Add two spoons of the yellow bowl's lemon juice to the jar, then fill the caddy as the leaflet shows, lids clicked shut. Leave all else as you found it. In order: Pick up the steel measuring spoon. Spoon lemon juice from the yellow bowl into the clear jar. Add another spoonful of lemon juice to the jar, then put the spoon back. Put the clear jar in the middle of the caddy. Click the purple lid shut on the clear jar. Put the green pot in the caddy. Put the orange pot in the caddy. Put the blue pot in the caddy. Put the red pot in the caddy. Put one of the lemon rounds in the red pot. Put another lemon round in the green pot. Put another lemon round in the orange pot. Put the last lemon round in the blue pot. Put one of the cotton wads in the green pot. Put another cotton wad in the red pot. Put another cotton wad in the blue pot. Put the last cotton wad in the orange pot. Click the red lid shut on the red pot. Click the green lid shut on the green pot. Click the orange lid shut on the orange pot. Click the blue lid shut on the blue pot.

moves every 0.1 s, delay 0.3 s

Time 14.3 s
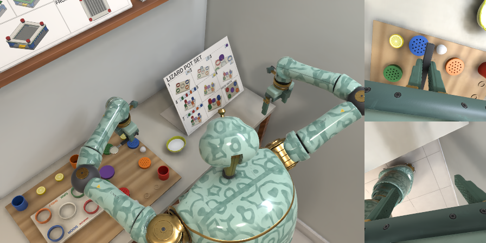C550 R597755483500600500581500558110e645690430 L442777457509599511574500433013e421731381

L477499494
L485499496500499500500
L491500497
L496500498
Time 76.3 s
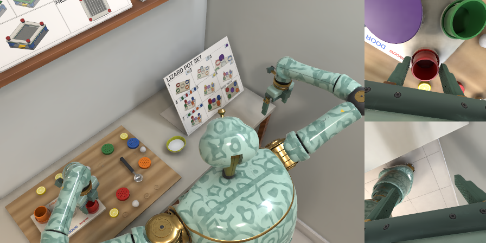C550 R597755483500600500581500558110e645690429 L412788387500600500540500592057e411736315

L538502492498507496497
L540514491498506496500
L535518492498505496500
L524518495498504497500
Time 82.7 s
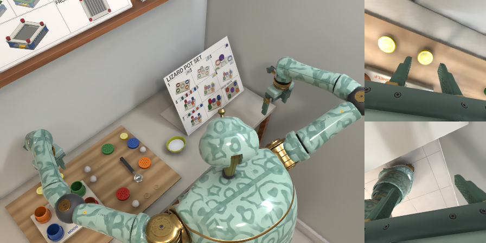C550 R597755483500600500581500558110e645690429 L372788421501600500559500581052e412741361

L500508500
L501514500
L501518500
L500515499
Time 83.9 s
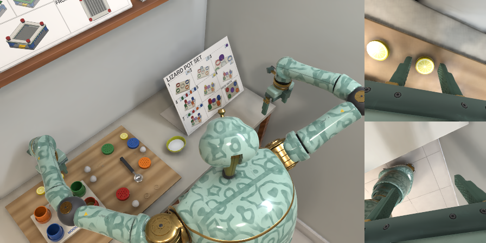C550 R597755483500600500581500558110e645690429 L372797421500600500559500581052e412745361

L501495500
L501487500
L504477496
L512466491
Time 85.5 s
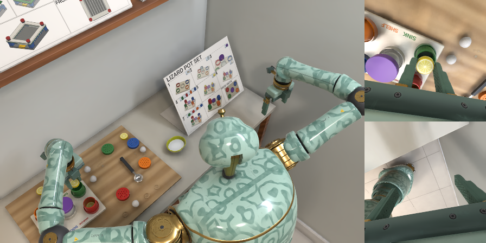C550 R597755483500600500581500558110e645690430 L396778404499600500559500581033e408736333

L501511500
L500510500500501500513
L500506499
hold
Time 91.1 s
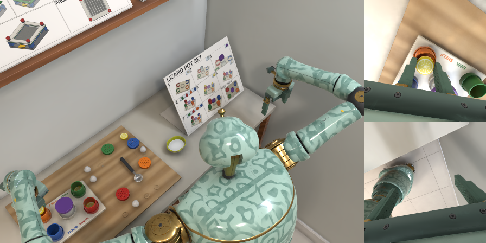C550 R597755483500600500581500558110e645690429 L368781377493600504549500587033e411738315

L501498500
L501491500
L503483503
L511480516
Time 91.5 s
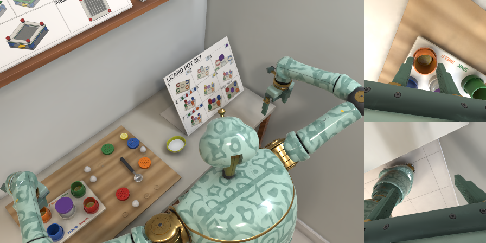C550 R597755483500600500581500558110e645690429 L368782377492600504549500587046e411738315

L519482529
L525491538
L529501542
L530507544
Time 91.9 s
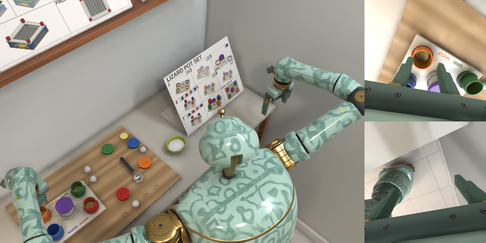C550 R597755483500600500581500558110e645690429 L370777380492600504549500587046e410737317

L529507544501500499503
L529506544
L529506543500500500500
L529507543
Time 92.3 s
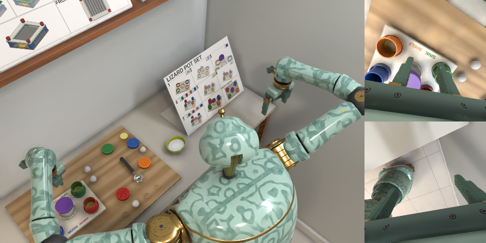C550 R597755483500600500581500558110e645690429 L382776398492600504548501587046e408738329

L530507543
L529506543
L529506544501500500503
L529507544
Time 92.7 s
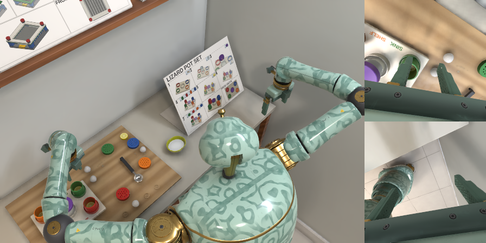C550 R597755483500600500581500558110e645690429 L395779417492600504549501587049e408739345

L530507543
L530506543
L529506543
L529506544
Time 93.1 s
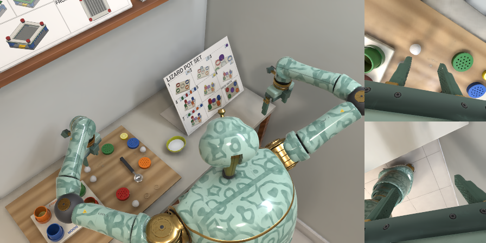C550 R597755483500600500581500558110e645690429 L407782436492600504548501588052e412739363

L529507544
L528507543
L527506540
L521504531
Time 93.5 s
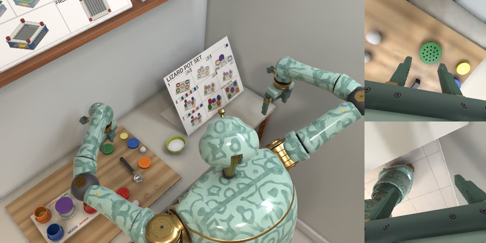C550 R597755483500600500581500558110e645690429 L420785455492600503548501588052e422739382

L513502520
L505501510
L501500503
hold
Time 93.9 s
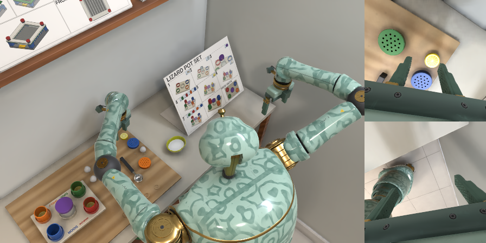C550 R597755483500600500581500558110e645690429 L431788472492600503548501588052e437739398

hold
hold
hold
L499499499
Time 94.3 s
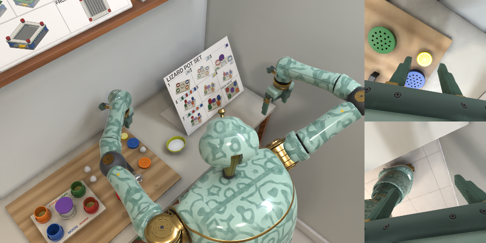C550 R597755483500600500581500558110e645690429 L433788475492600504548500587052e440739400

hold
hold
hold
L500503500
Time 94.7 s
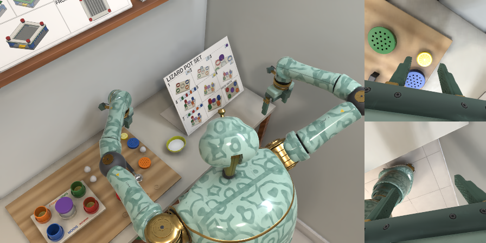C550 R597755483500600500581500558110e645690429 L433788475492600504548500587052e440739400

L499507500
L499514499
L499518499
L500515499
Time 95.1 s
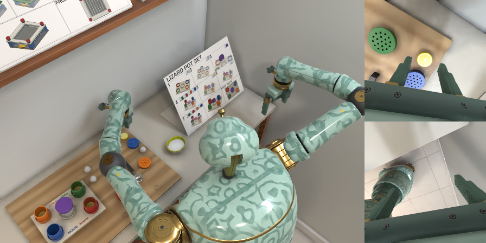C550 R597755483500600500581500558110e645690429 L432789475492600504548500587052e440739400

L500510499
hold
hold
L500499500
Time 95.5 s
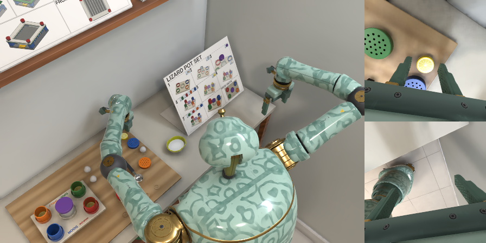C550 R597755483500600500581500558110e645690429 L432795475492600504548500587052e440743400

L500500500500500500479
hold
hold
hold
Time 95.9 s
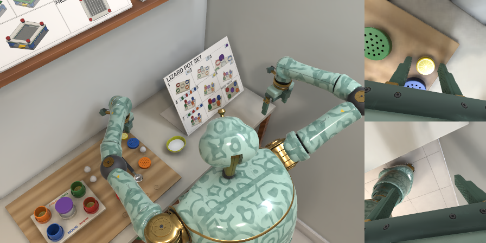C550 R597755483500600500581500558110e645690429 L432796474492600504548500587052e440744400

L500494498
L499486497500499500497
L495480488501497500500
L489478472500495500500
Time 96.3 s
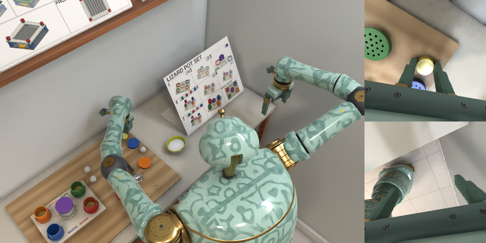C550 R597755483500600500581500558110e645690429 L432797475492600504548500587034e440744400

L483480459500492500500
L480485452500491499500
L480490450499490499500
L479491450499490499500
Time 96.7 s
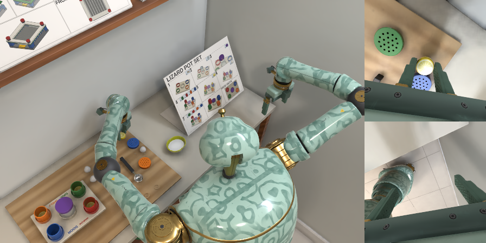C550 R597755483500600500581500558110e645690429 L430789469491600504545500589033e433741394

L479491450499490499500
L479491449499490500500
L480491449499490500500
L480490450499490499500
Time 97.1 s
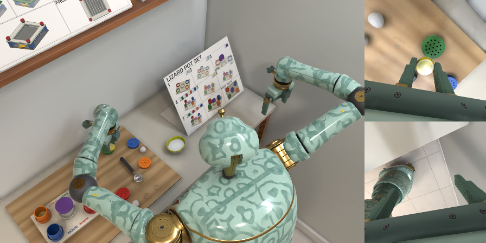C550 R597755483500600500581500558110e645690429 L421784449491600504532499595033e417738375

L480490451499490499500
L479491450499489499500
L479491450499490499500
L480491450499490500500
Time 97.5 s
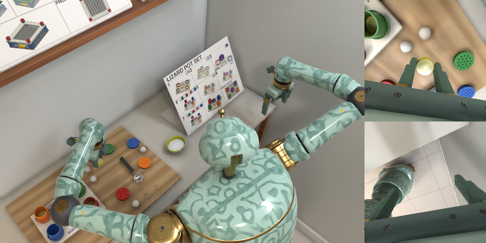C550 R597755483500600500581500558110e645690429 L412780427491600503518499598033e410735355

L479491450499490500500
L479491450499490499500
L479490450499490500500
L480490450499490500500
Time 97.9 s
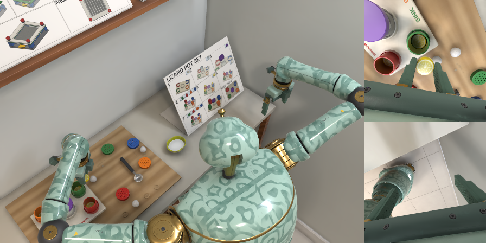C550 R597755483500600500581500558110e645690429 L403776406491600501503499600033e408732334

L480491450499490500500
L479491450500490500500
L480497452500490500500
L482507456499491500500
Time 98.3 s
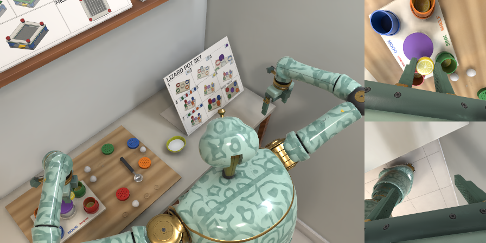C550 R597755483500600500581500558110e645690429 L395772385491600500488499599033e411732315

L486516467499493500500
L493519483
L498515495
L500507500
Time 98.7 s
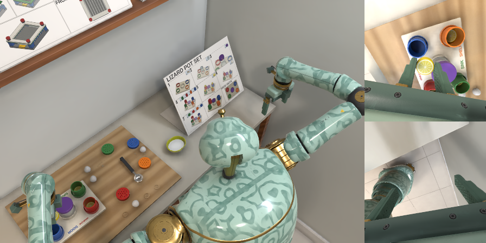C550 R597755483500600500581500558110e645690429 L386771365491600498474499597033e417733300

hold
hold
L500504499
L500509500
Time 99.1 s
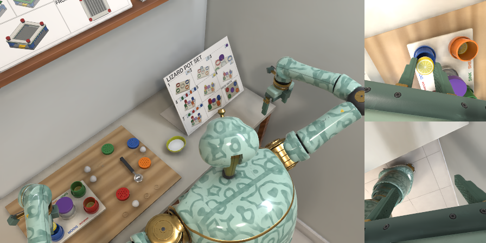C550 R597755483500600500581500558110e645690429 L384777360491600498471500596033e419734297

L500511500
L500510500500500499513
hold
hold
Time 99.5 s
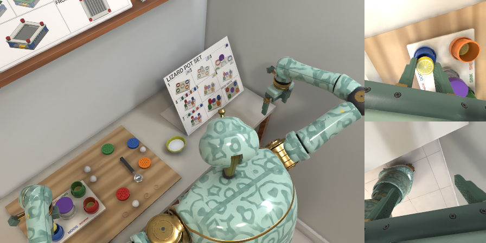C550 R597755483500600500581500558110e645690429 L384779360491600498471500596033e419734296

hold
hold
L501492500
L502484504
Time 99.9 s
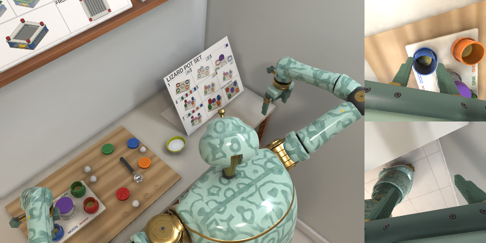C550 R597755483500600500581500558110e645690429 L384782360492600497471500596046e419734297

L507478516500501500500
L512477529500503499500
L516485540500505498500
R500500500 L519496545500505498500
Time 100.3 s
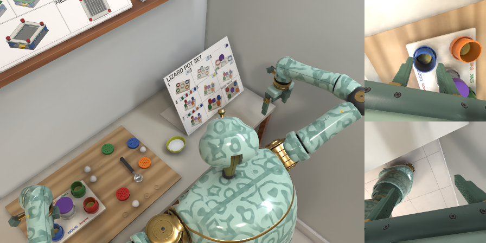C550 R597755483500600500581500558110e645690429 L384779361492600498471500596046e419734297

L520501547501505498500
L520501548501506498500
L520501548501506498500
L520501548501505498500
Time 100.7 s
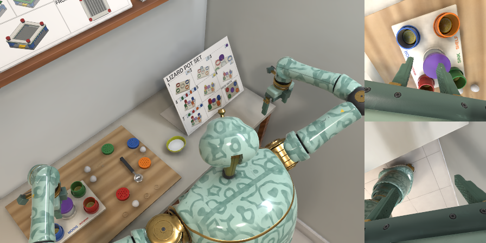C550 R597755483500600500581500558110e645690429 L391773377494600498477501597046e413733310

L520501547501505498500
L519502546501506498500
L518512542501505498500
L515522535501504499500
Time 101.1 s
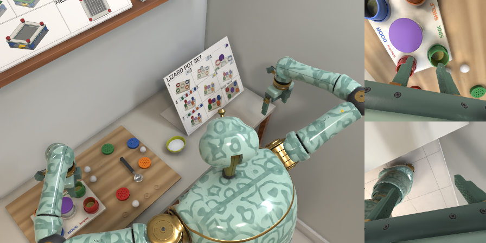C550 R597755483500600500581500558110e645690429 L399773398497600499485500599046e408732328

L508524520
L503519507501501500500
L500511500
hold
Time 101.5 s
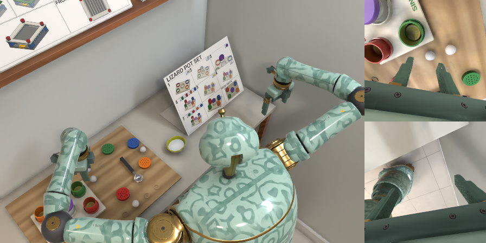C550 R597755483500600500581500558110e645690429 L407778416500600499492501600046e408734345

hold
hold
L500505500
L500511500
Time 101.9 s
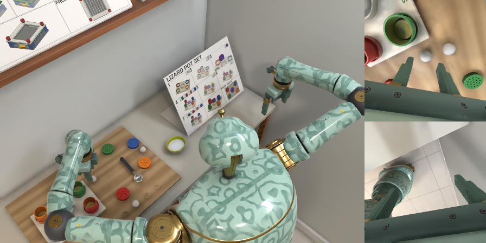C550 R597755483500600500581500558110e645690429 L408784418500600500493500600046e408737346

L501518500
L500523500
L500521500
L500514500
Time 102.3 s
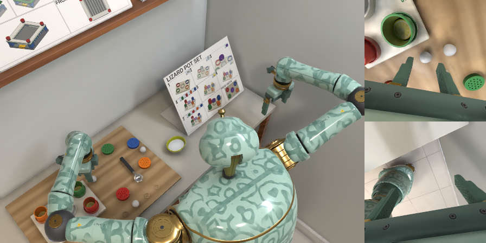C550 R597755483500600500581500558110e645690429 L408786418500600500493500600046e408738346

L501506499
hold
hold
L500499500500500500477
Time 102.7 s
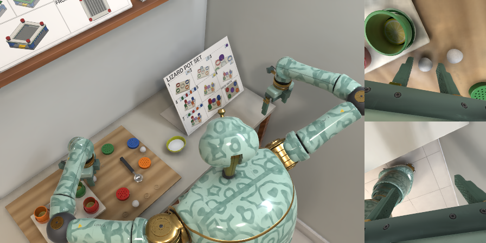C550 R597755483500600500581500558110e645690429 L408795418500600500493500600046e408742346

hold
L500500500
hold
L500498500
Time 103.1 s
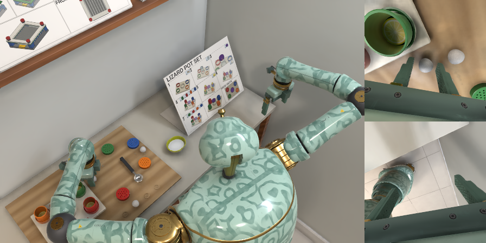C550 R597755483500600500581500558110e645690429 L408795418500600500493500600029e408742346

L500490500500500500496
L500480499
L497466495
L492457489
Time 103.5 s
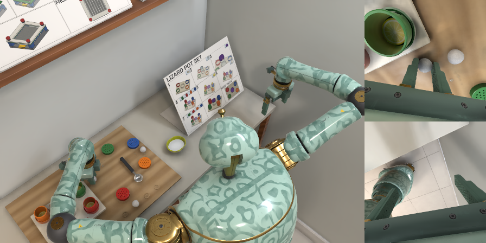C550 R597755483500600500581500558110e645690429 L408795418500600500493500600026e408742346

L483465477
L475480467499501499500
L476491469
L483496478
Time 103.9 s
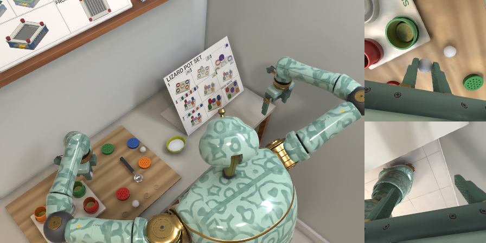C550 R597755483500600500581500558110e645690429 L406782416500600501493499600026e408736344

L492498489
L498499497500500501500
hold
hold
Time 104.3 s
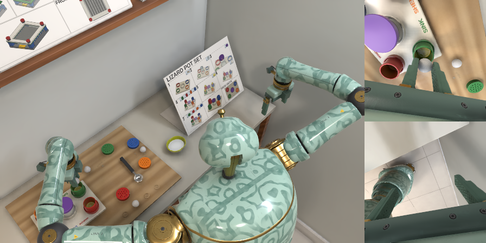C550 R597755483500600500581500558110e645690430 L397776404501600500494500600026e408733334

L500503500
L500507501
L500510501
L500512501
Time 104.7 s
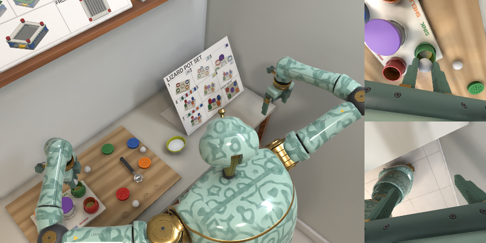C550 R597755483500600500581500558110e645690429 L396776404500600500494500600026e408733333

L501511500
L501507500500500500511
L500503500
hold
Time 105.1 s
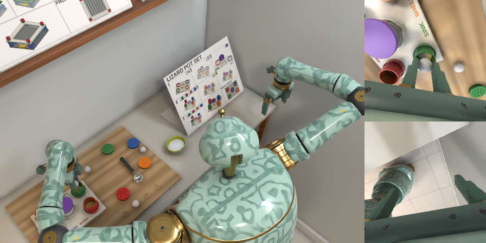C550 R597755483500600500581500558110e645690429 L396780404500600500494500600026e408735333

hold
L500498500
L501493503500501500500
L502488510500502500504
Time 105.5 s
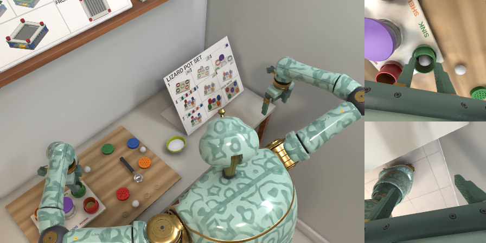C550 R597755483500600500581500558110e645690429 L396782404500600500494500600037e408736333

L504489526500505500500
L506494542500509500503
L507501549500510500500
L506507547500510500500
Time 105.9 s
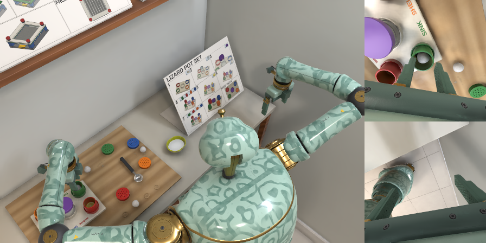C550 R597755483500600500581500558110e645690429 L397780406500600500495500600041e408735335

L505512531501507501500
L503514516501503501500
L500509505
L500503501
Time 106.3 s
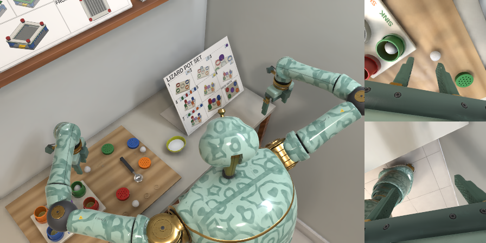C550 R597755483500600500581500558110e645690430 L399780425501600499509501600044e410735355

hold
hold
L500505500
L500511500
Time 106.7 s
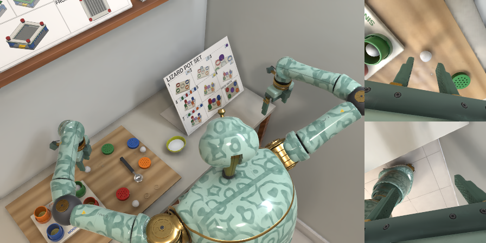C550 R597755483500600500581500558110e645690429 L400784429500600500512500599044e411738358

L501518500500501500500
L501523500
L501521500
L500514500
